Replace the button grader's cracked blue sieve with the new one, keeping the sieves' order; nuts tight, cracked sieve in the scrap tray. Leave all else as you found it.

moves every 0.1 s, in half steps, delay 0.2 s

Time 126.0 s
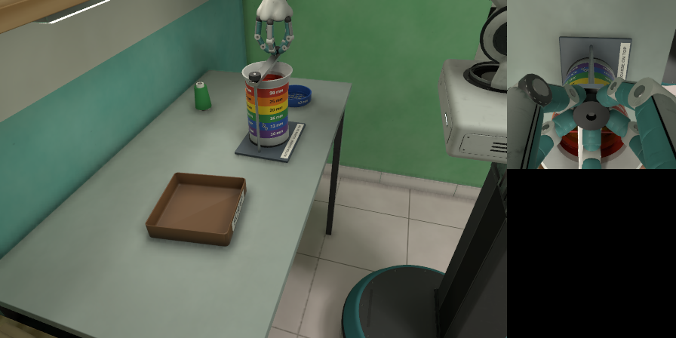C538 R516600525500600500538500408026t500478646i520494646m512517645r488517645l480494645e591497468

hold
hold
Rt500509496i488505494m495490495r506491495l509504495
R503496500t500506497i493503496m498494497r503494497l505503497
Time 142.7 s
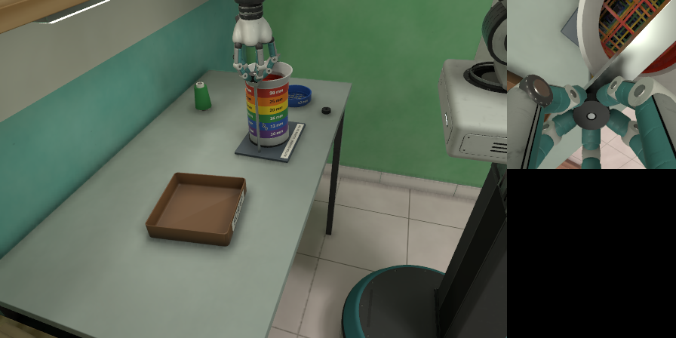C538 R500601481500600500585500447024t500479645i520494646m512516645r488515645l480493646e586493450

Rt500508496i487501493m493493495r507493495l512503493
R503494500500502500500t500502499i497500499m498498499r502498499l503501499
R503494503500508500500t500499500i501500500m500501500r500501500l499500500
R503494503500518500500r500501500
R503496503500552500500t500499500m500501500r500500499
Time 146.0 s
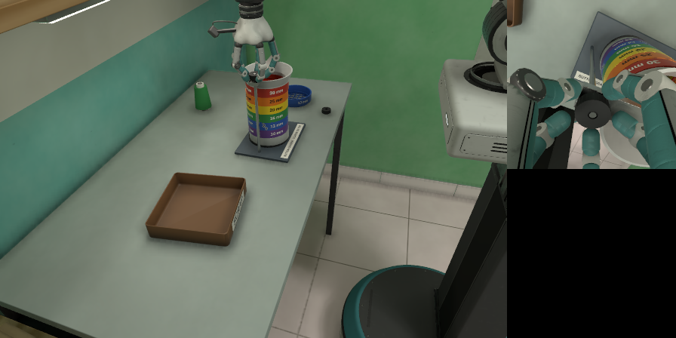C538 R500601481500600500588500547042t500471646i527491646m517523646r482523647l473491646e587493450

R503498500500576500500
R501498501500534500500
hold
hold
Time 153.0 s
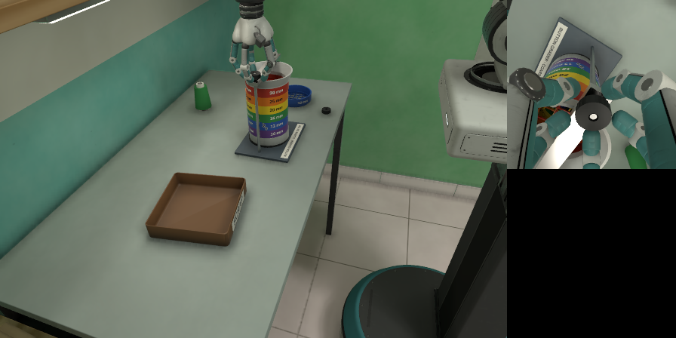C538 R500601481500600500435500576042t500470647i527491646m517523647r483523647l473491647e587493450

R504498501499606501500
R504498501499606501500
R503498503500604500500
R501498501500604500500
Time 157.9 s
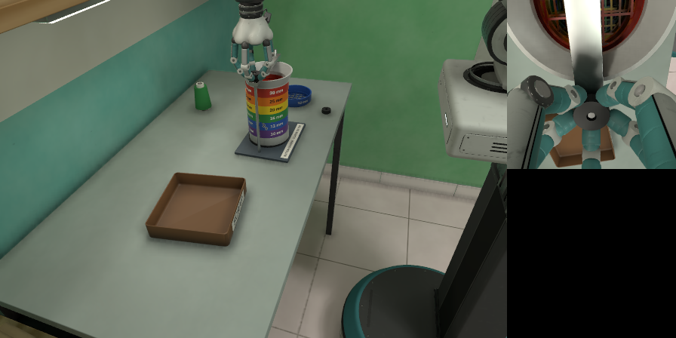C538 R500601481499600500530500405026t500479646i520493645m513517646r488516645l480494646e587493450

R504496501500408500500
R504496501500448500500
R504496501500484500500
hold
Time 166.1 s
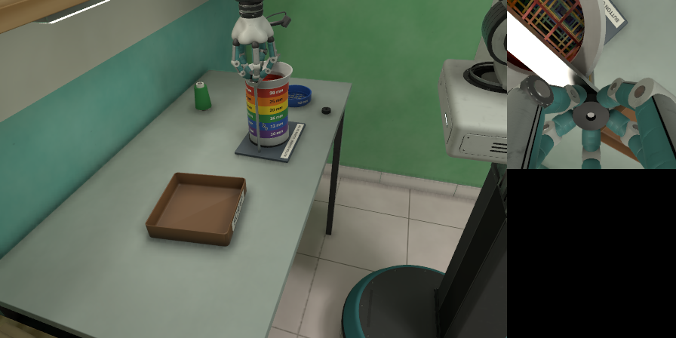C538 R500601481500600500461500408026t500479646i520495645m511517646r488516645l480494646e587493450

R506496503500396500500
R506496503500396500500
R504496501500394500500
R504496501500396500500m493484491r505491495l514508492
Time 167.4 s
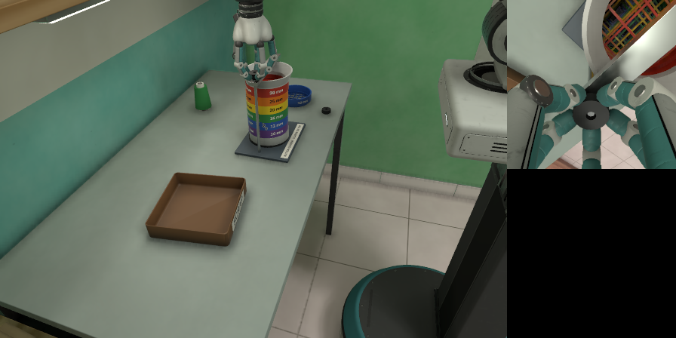C538 R500600481500600500586500449026t500478647i521494646m512517646r488517645l479493646e587493450

R503498503500588500500t500500499i501500500m501501500r499501500
R504498501500602500500t500497500i503499500m502503500r498503500l497499500
R504498501500604500500t500494500i505498500m504505500r495505501l495498500
R503498503500606500500t500495500r495506501
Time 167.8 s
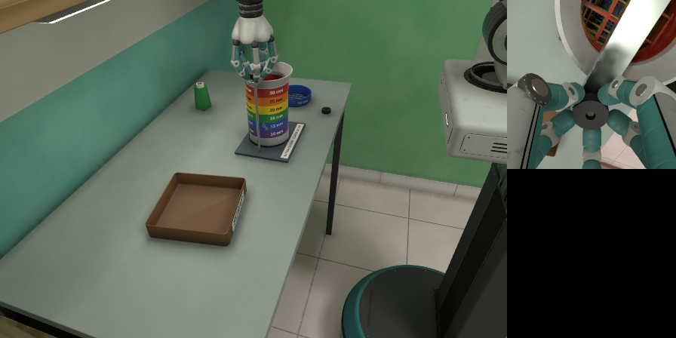C538 R500600481500600500552500415030t500476646i522493646m513519647r487519645l477493647e587493450

R501498501500606500500i503498501r497504501
R503498500500606500500i502499501r499501501
R503498500500604500500
R504498501501604501500
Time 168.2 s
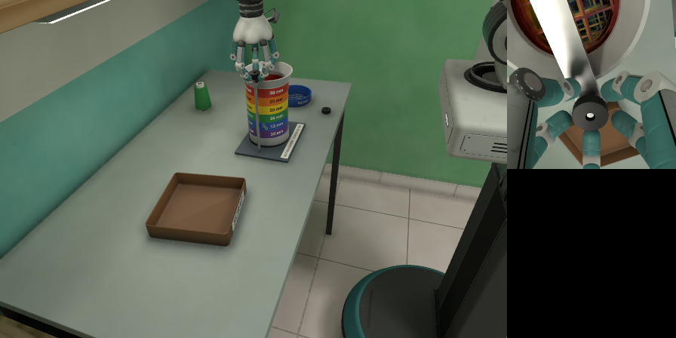C538 R500600481500600500476500403042t500470646i526491646m517523647r483524646l473491647e587493450

R503498503501606501500
R501498501499606501500
R501498501499606501500
R504498501500604500500
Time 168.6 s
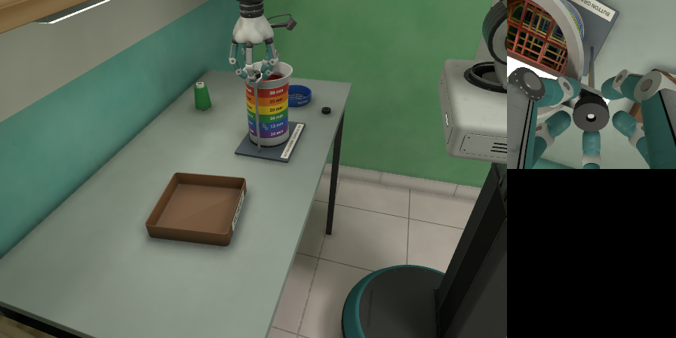C538 R500600481500600501419501441042t500470646i527491647m517524647r483524647l473491647e587493450

R504498501500604500500
R503498500499606501500
R501498501499606501500
R503498503500604500500
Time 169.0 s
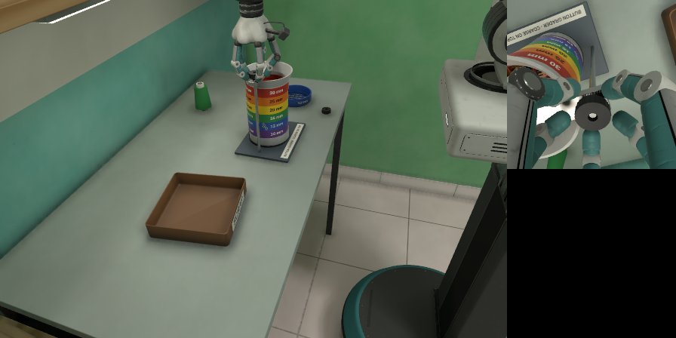C538 R500600481500600500401500516042t500470646i527491647m517524647r483524647l473491647e587493450

R504498501500604500500
R503498500500606500500
R503498500500606500500
R501498501500606500500
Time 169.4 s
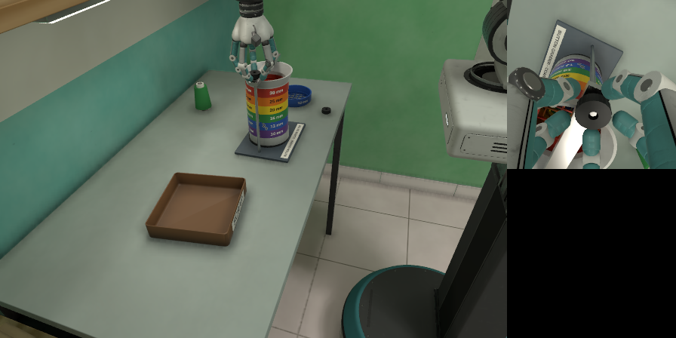C538 R500600481500600500443500582042t500470646i527491647m517524647r483524647l473491647e587493450

R503498503499604501500
R504498501499604501500
R504498501500606500500
R503498500500606500500
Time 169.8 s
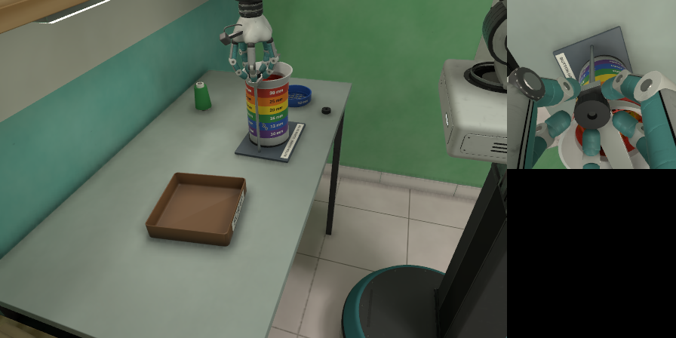C538 R500600481500600500518500598042t500470646i527491647m517524647r483524647l473491647e587493450

R503498500500604500500
R503498500500604500500
R503498503500606500500
R503498503500606500500
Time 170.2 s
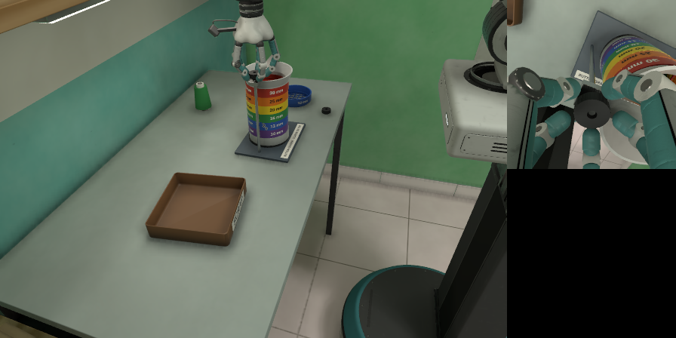C538 R500600481500600500588500547042t500470646i527491647m517524647r483524647l473491647e587493450

R503498500500578500500
R503498500501534501500
hold
R503498503500500500500
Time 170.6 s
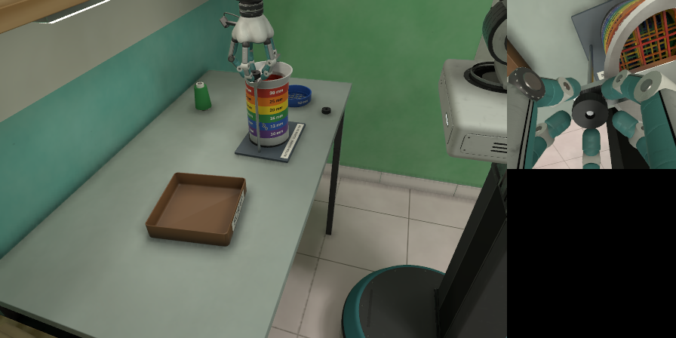C538 R500600481500600500599500485042t500470646i527491647m517524647r483524647l473491647e587493450

hold
Ri499500500m500499500
R503498500t500503500i496501500m498496500r502497500l504501500
Rt500507500i495502500m497495500r503496500l505501500
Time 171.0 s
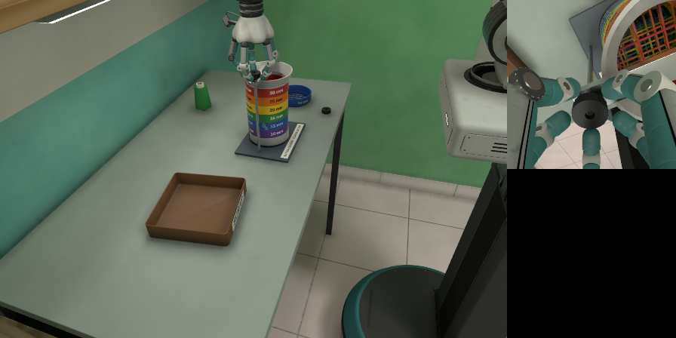C538 R500600482500600500599500484042t500470646i527491647m517524647r483524647l473491647e587493450

R503500500500498500500t500507500i495502500m497496500r503496500l505501500
R501500501i495502500m496495500r503496500l505502500
R501498501500496500500t500499500i496501500r503496500l505502500
R503498500500492500500t500502499i496501498m497497498r502497498l504501498
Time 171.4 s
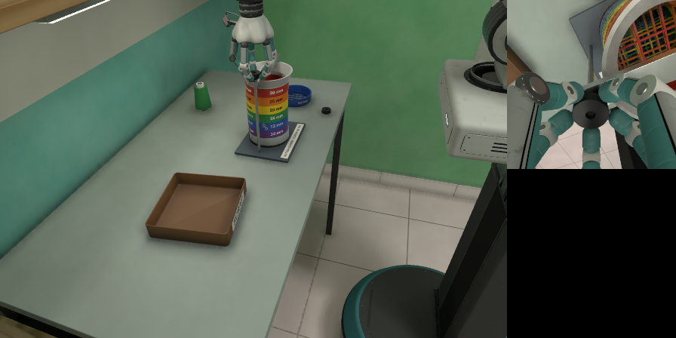C538 R500600481500600500599500485032t500476647i522493647m514519647r485520647l477492647e587493450

R503498500500466500500t500507497i492503495m495492495r505493495l508503495
R503498500500426500500t500511495i486504492m491488491r508489492l513505492
R503498500500402500500i486504492
R504496501500396500500
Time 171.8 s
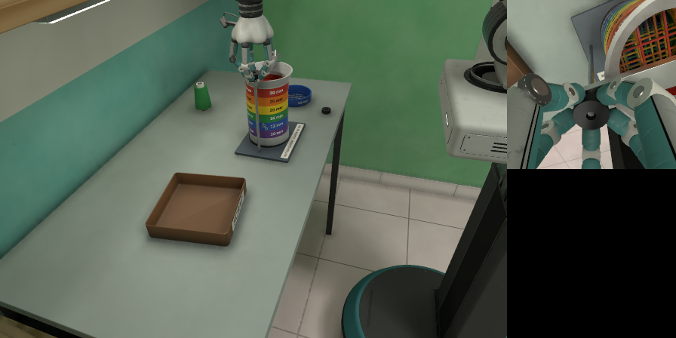C538 R500601481500600500600500504027t500478646i520494646m512517646r488517645l480493646e587493450

R504496501500394500500m493488493r507491494
R503496500500394500500
R503496500500394500500
R503496500500394500500
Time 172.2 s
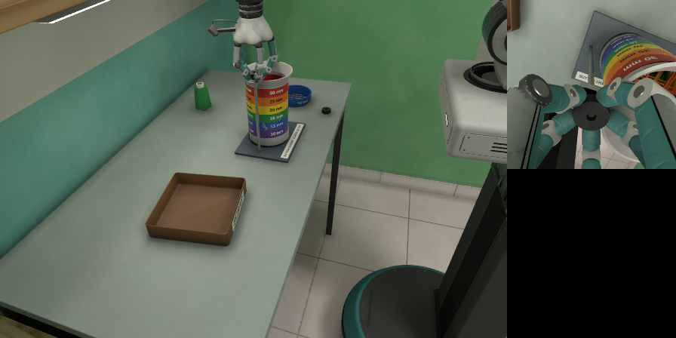C538 R500601481500600501568500574026t500478646i520494646m512517646r488516645l481493646e587493450

R504496501500394500500
R504496501500396500500
R503496500500396500500
R503496500500394500500
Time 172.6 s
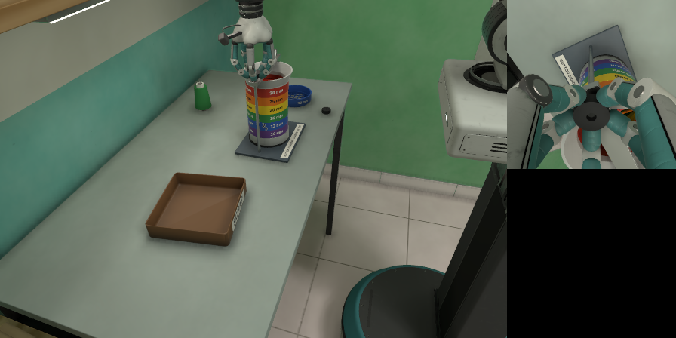C538 R500601481500600500504500600026t500478646i520494646m512517646r488517645l481493646e587493450

R504496501500394500500
R504496501500394500500
R504496501501394499500
R504496501501394499500i487503493l511506493
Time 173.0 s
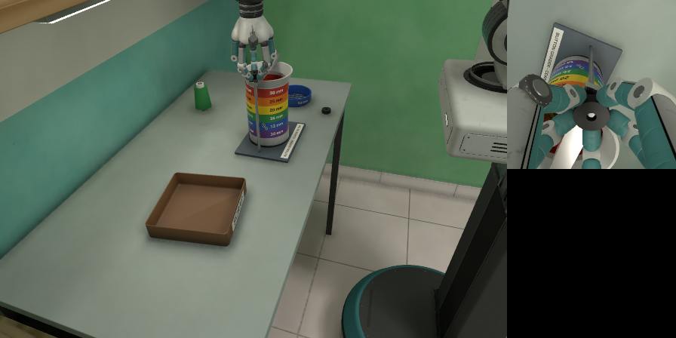C538 R500601481499600500425500566026t500478646i520494646m512517646r488517645l481493646e587493450

R504496501500394500500
R504496501500394500500
R504496501500396500500
R503496500500396500500
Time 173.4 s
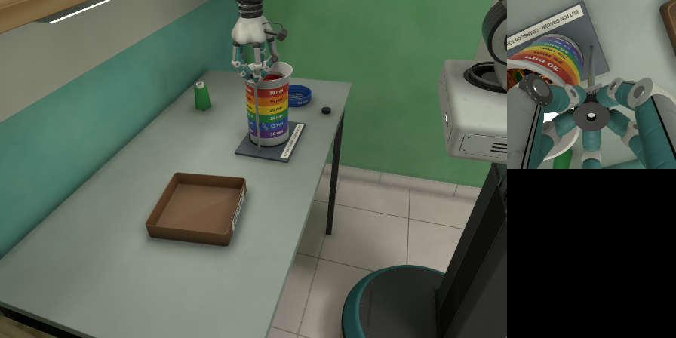C538 R500600481500600500400500502026t500479646i520494646m512517646r488517645l480494645e587493450

R504496501500394500500
R504496501500394500500
R504496501500394500500m494487493l511505494
R504496501500394500500
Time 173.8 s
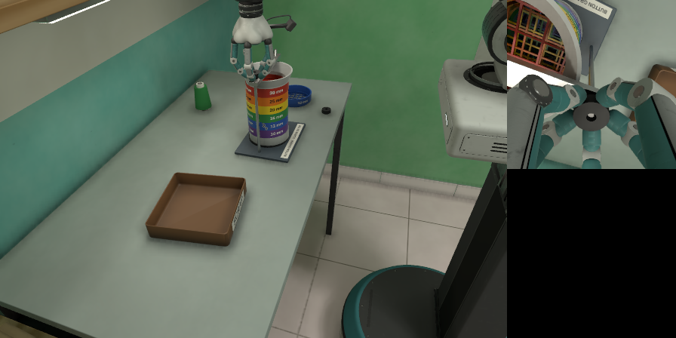C538 R500600481500600500436500423026t500479646i519494646m512518646r488517645l480494645e587493450

R504494501501394501500
R504494501501394501500
R504494501500394500500
R504492501500394500500
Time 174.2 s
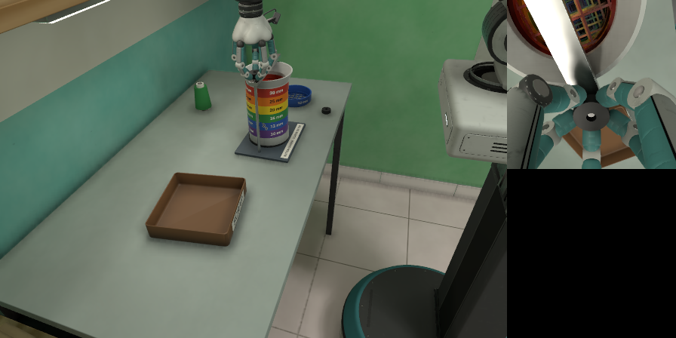C538 R500600481500600500510500401026t500478646i519494646m512517646r488517645l480494645e587493450

R504492501500396500500
R503494500500408500500
R503500500500446500500
Rt500510495i488505494r506491495
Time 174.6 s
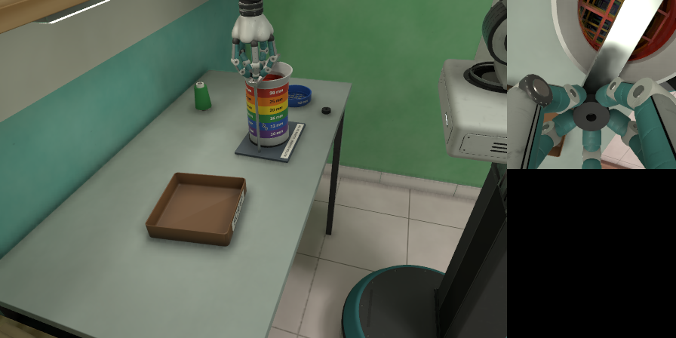C538 R500599481500600500572500430026t500478646i519494646m512517646r488517645l480494645e587492450

hold
hold
R503490503
R503482503t500509496i488504494m494489494r505492496l510504495
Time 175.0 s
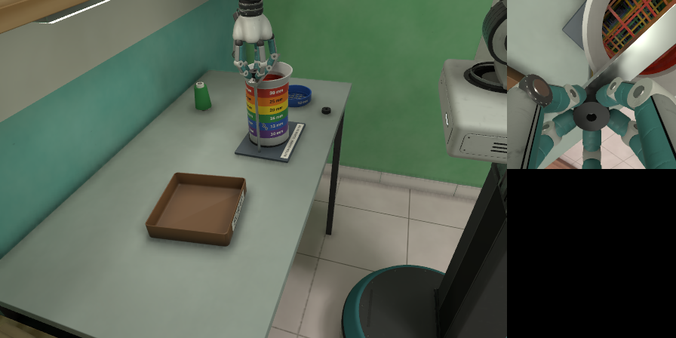C538 R500600481500600500586500449026t500478646i520494646m512517646r488517645l480494645e587493450

R503480500i489504494l509504495
R503486500m494490494r504492496
R501490501
R503492500t500508496i490504495l509504496
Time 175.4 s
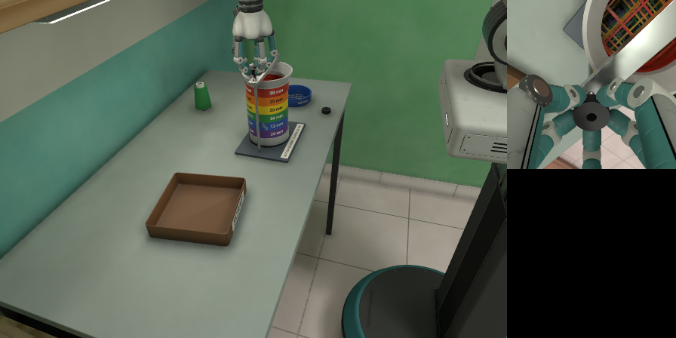C538 R500597481500600500586500449026t500479646i520494646m512517646r488517645l480494645e588492450

R506496484500506500500t500506497i492503496m496491495r503494497l506503497
R511500464500514500500t500505497i494502497m497492496r502496498l505502498
R515508443500524500500
R518522427500532500500
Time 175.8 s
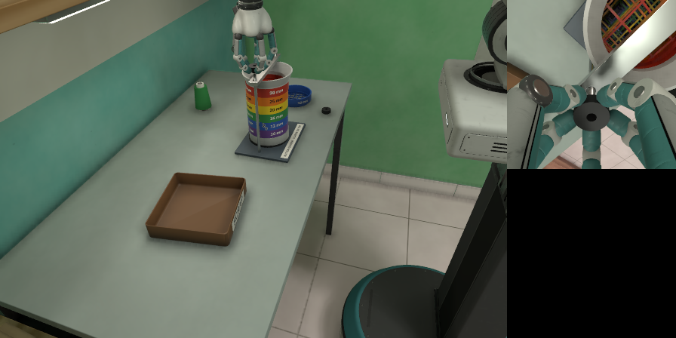C538 R501596479500600500584500446027t500478646i520494646m512518646r488517645l480494646e589491448

R518542424500536500500
R517558429499536501500t500506497i492503496m496492496r503495498l506503497
R517568434499538501500t500507497i491503496m495491495r504494497l507504496
R518570436500538500500m495490495r504493497l508504496
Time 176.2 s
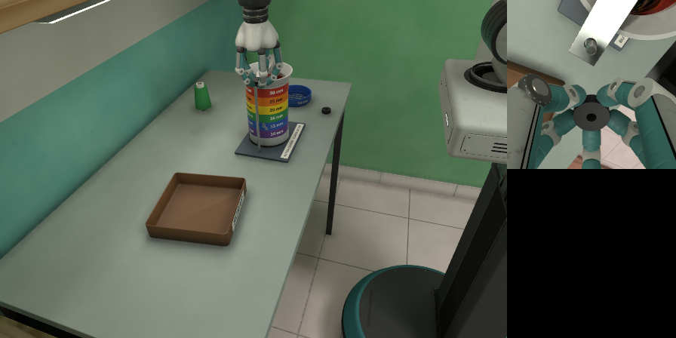C538 R503601465500600501571500430027t500478645i520494646m512518646r488517645l480493646e590489444

R517570434500538500500t500508496i490503495r505492496
R515570433499538501500
R517570434499536501500
R518572436497536500500
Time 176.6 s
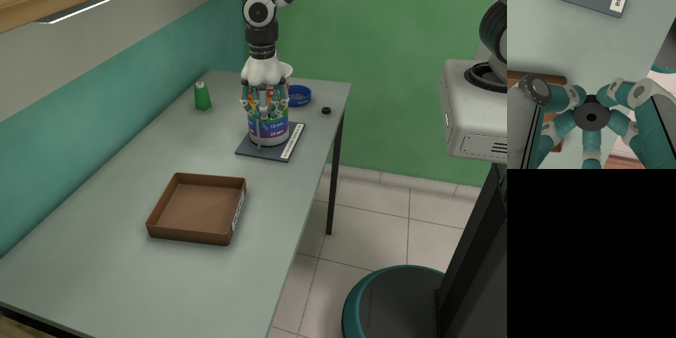C538 R506619448500600501545501411027t500478645i520494646m512518646r488517645l480494646e585492438

R517570434497538500500
R517570434500538500500
R517570434500538500500
R517570434499538501500
